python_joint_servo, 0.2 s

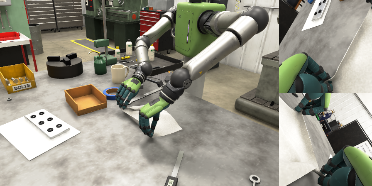R joints 63 -20 -90 53 1 -36 48, 583 347 929, 57 16 -80, 42 79 46, 0, tips 16 39 125, 21 53 126, 3 50 127, -12 47 122, -27 49 109. L joints -53 110 18 83 115 -19 -20, 545 563 930, 3 13 -99, -98 21 0, 0, tips 15 -40 126, 21 -54 127, 4 -51 126, -13 -47 121, -28 -49 110. Camera 799 1168 1398, -30 -85 -43, -94 33 1
right.servo_j([1.104, -0.352, -1.573, 0.929, 0.013, -0.634, 0.840])
right.gripper.move(0.000)
right.move_thumb(0.016, 0.039, 0.125)
right.move_index(0.021, 0.053, 0.126)
right.move_middle(0.003, 0.050, 0.127)
right.move_ring(-0.012, 0.047, 0.122)
right.move_little(-0.027, 0.049, 0.109)
left.servo_j([-0.917, 1.924, 0.307, 1.448, 2.013, -0.327, -0.357])
left.gripper.move(0.000)
left.move_thumb(0.015, -0.040, 0.126)
left.move_index(0.021, -0.054, 0.127)
left.move_middle(0.004, -0.051, 0.126)
left.move_ring(-0.013, -0.047, 0.121)
left.move_little(-0.028, -0.049, 0.110)

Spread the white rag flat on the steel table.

right.servo_j([1.104, -0.351, -1.573, 0.929, 0.013, -0.636, 0.840])
right.move_thumb(0.016, 0.043, 0.123)
right.move_index(0.021, 0.053, 0.125)
right.move_middle(0.004, 0.053, 0.125)
right.move_ring(-0.012, 0.055, 0.123)
right.move_little(-0.029, 0.057, 0.110)
left.servo_j([-0.917, 1.923, 0.309, 1.447, 2.014, -0.328, -0.359])
left.move_thumb(0.016, -0.044, 0.124)
left.move_index(0.021, -0.054, 0.126)
left.move_middle(0.004, -0.056, 0.125)
left.move_ring(-0.013, -0.055, 0.122)
left.move_little(-0.029, -0.056, 0.110)
